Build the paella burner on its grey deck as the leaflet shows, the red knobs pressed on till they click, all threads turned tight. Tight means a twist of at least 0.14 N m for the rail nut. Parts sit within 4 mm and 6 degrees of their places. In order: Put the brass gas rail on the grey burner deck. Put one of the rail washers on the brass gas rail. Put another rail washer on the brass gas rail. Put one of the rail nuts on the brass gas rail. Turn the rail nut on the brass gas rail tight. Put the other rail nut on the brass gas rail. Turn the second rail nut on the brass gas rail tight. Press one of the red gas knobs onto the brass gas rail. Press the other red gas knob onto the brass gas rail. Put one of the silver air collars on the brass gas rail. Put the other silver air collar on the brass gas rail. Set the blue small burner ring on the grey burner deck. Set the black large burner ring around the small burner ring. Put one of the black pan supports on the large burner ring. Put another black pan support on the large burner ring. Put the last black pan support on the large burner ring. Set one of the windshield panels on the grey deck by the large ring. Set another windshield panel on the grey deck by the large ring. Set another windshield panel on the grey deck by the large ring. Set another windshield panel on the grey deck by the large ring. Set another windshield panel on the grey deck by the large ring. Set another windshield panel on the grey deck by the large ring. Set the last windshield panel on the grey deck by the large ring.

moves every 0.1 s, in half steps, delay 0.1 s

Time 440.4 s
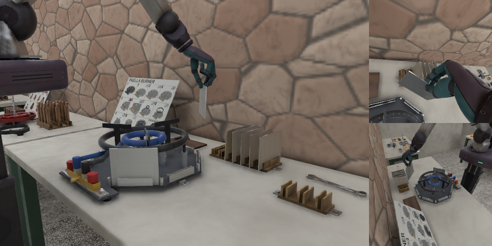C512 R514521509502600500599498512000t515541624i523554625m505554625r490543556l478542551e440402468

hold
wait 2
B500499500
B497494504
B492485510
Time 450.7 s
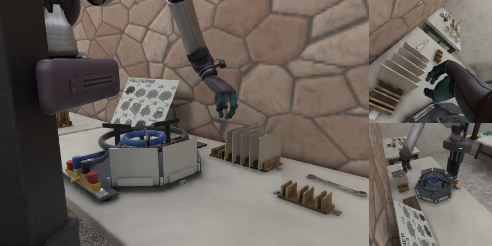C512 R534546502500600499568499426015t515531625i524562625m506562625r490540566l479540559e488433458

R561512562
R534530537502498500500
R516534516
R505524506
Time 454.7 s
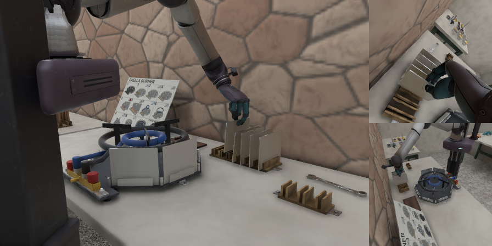C512 R545553510500600500570500429000t515541624i524554625m506553625r490540559l479540554e491449463

R395406440495436494500
R380432432495426494500r499501499
R372474425495420492500
R376518426495422494500r500501499l500501499
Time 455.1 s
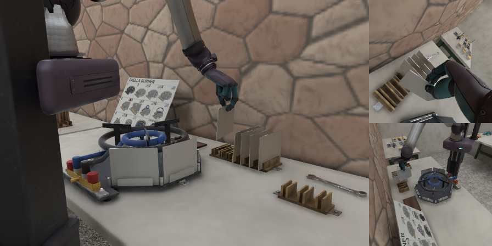C512 R532539503504600499588496454000t515541624i524554625m506553625r490541557l479541552e484424456

R389548435498432496500
R414560451498448498500
R446562467r499502499
R472550481
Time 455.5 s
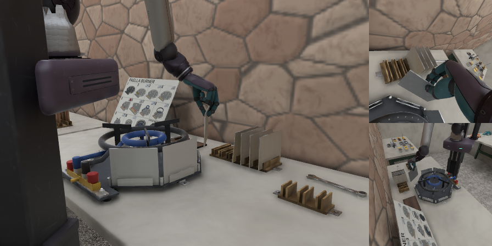C512 R515544493508600499599492490000t515541624i524554625m506553625r490542556l478542551e475415454

R489530491500494500500
hold
hold
hold
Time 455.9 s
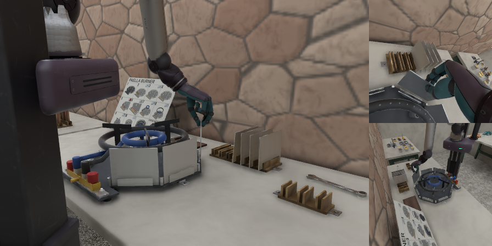C512 R511550491508600499600492497000t515541624i524554625m506553625r490543556l478542551e474418458

hold
R496500498
R492502499500498498500
R486506497
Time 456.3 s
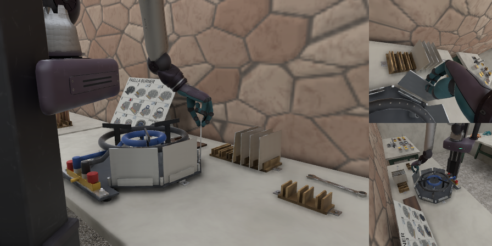C512 R511551491508600499600492497000t515541624i524554625m506553625r490543556l478542551e474419458

R484508498502496496500
R486508497
R488506497
R492504497
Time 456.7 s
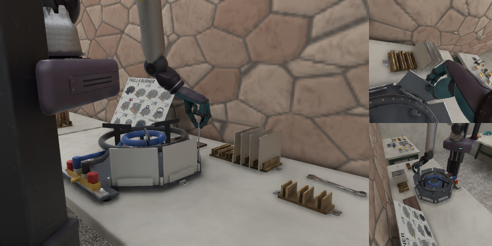C512 R509552491509600500600491499000t515541624i524554625m506553625r490543556l478542551e473420459

R496504498
R498508498
R500510498
R500514498
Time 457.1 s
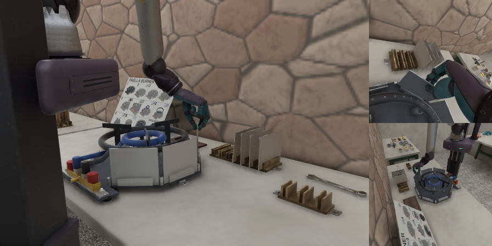C512 R508553491510600500600490499000t515541624i524554625m506553625r490543556l478542551e473421460

R500516498
R500518498
R500520498
R500516498
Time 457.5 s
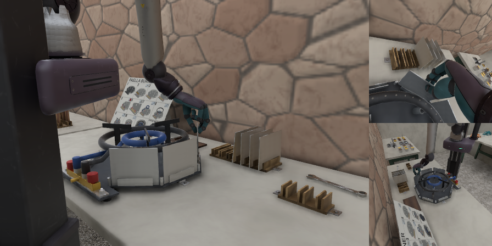C512 R508556491510600500600490499000t515541624i524554625m506553625r490543556l478542551e473423462

R500514498
hold
hold
hold
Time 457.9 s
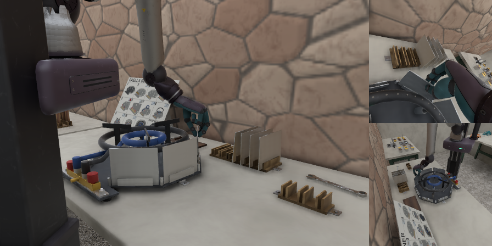C512 R508559491510600500600490499000t515541624i524554625m506553625r490543556l478542551e474426463

R500498498
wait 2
Rt501508498i499497499m500496498
Rt501500500i500499500m500499500
Rt500498500i500502500m500502500
Rt500496500i500504500m500504500
Rt500494500i500507500m500508500r500499502l500499501
Rt500494500r501496503l500500503
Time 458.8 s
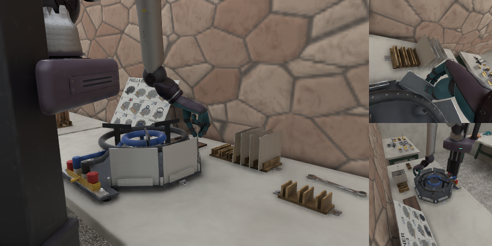C512 R508560491510600500600490499003t515538624i524556625m506556625r490543556l478542551e474426464

Rr500499505l501498505
Rm500501500r500499503l500499503
R500486498r500501505l501498503
R500466498l501499503
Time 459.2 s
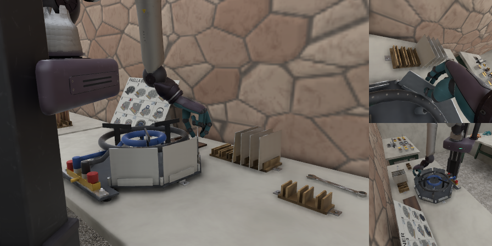C512 R508560491510600500600490499015t515532624i524561625m506562625r490541561l478540555e474426464

R504450500500502500500r500501503
R512442503500506500500r500500502l500500502
R538448514500520502500
R573460529500538504500r500499501l500500501
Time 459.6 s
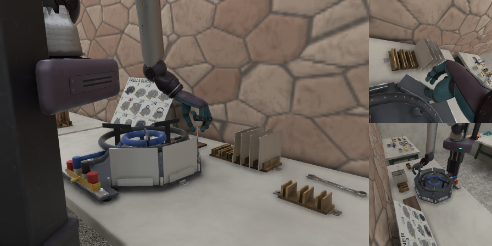C512 R509554491510600500600490498015t515532624i524562625m506562625r490541565l479539559e473421461

R611470543501556508500r500499501
R640476554501570510500
R653476559503576510500
R653476557505578510500
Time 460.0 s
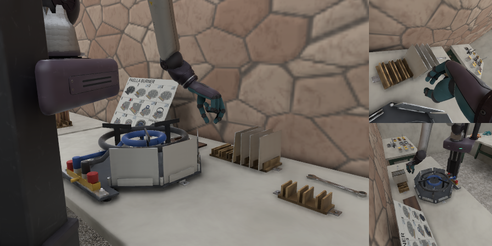C512 R523548497507600498596493473015t515532624i524562625m506562625r490540566l479539559e479424458

R640480552505572510500
R619488544505562508500
R592502533505548506500
R556522520504530504500
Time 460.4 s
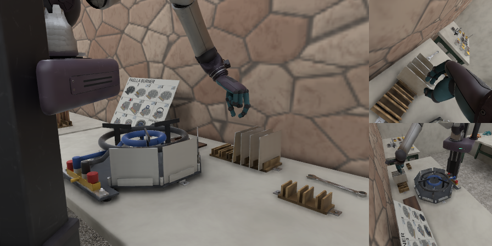C512 R546546506501600498578498438015t515532624i524562625m506562625r490540566l479539560e491440459

R529530509
R512524501
R504512500
hold
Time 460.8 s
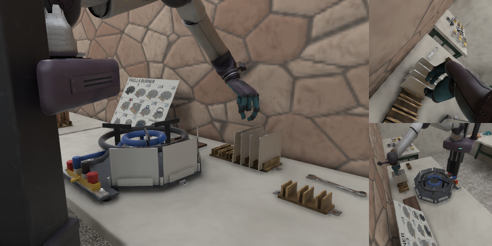C512 R553550509499600500569500428015t515532624i524562625m506562625r490540566l479539560e494452461

hold
hold
hold
R503508494
R507520489500500498500
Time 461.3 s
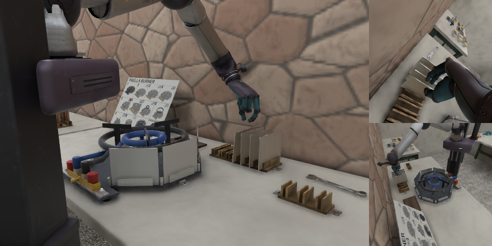C512 R554551509499600500569500428015t515532624i524562625m506562625r490540566l479539560e494453462

R511538487
R509548489
R505546491
R500538496
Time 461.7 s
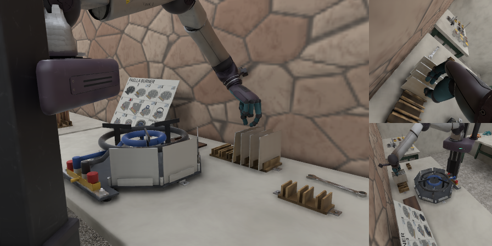C512 R555556508500600500569500428015t515532624i524562625m506562625r490540566l479539560e495457462

R498522498
R498510498
hold
hold
